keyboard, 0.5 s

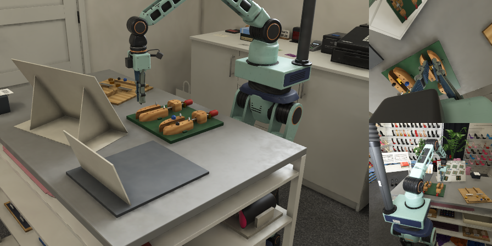R -170 535 1472, 1 100 0, -44 1 90, 14. Base. Camera 638, 0 40 92, 100 -1 0

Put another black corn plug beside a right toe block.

> d74 r2 s86 q11 x6
